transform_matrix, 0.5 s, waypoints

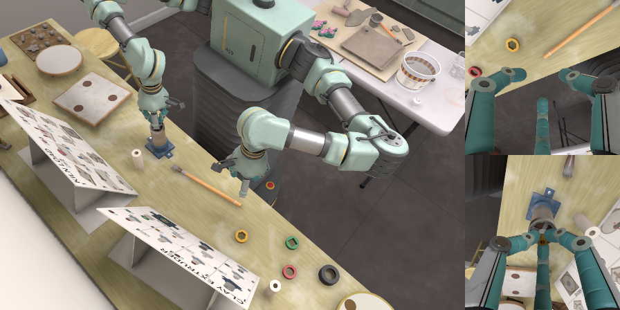R 417 -55 146, 0 0 -100, 99 -16 0, 8, tips 0 -12 147, 12 4 147, -9 7 146. L 400 300 194, 0 0 -100, 8 -100 0, 52, tips 0 34 147, 29 -17 147, -30 -17 147. Base. Camera 807 523 989, -46 -32 -83, -68 73 10
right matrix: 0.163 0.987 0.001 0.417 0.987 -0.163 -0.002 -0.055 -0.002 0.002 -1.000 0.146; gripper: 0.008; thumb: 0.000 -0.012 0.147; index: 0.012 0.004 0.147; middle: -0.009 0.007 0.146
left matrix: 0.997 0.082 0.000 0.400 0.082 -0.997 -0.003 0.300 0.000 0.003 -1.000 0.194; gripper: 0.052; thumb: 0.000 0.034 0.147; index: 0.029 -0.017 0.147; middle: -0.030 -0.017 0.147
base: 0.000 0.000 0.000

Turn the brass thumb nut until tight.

right matrix: 0.165 0.986 0.001 0.418 0.986 -0.165 -0.003 -0.055 -0.002 0.002 -1.000 0.145; gripper: 0.000; thumb: 0.000 -0.011 0.146; index: 0.010 0.003 0.146; middle: -0.008 0.006 0.145
left matrix: 0.997 0.082 0.000 0.400 0.082 -0.997 -0.003 0.300 -0.001 0.002 -1.000 0.194; thumb: 0.000 0.033 0.147; index: 0.030 -0.017 0.147
